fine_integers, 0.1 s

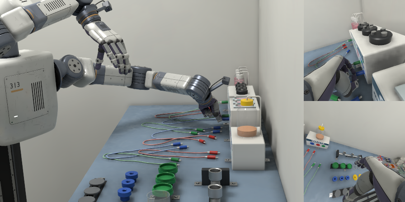R 442 75 346, 0 0 -100, 100 0 0, 96, tips 15 -12 123, 21 106 124, 4 106 125, -13 107 122, -28 104 102. L 451 651 32, 28 29 -92, 60 -80 -6, 0, tips 16 -38 106, 19 -54 107, 6 -44 63, -10 -43 56, -22 -42 51. Base. Camera 1455 -972 614, -62 74 -25, 78 63 -5
44152,7515,34612,22205,22216,41,9600,1493,-1202,12307,2112,10563,12425,394,10632,12533,-1255,10667,12163,-2814,10435,10223,45077,65092,3161,-27589,-9085,-5392,0,1631,-3837,10587,1891,-5388,10731,646,-4446,6305,-974,-4320,5635,-2155,-4210,5124,0,0,0

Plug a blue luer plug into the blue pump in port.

44460,7668,34479,22212,22225,-7,9600,1492,-1200,12307,2113,10562,12425,393,10631,12533,-1256,10666,12164,-2815,10434,10224,45984,65477,3026,-27627,-9045,-5446,0,1821,-4338,10332,2019,-4684,10460,637,-4446,6372,-981,-4333,5597,-2085,-4136,5196,-2,1,3
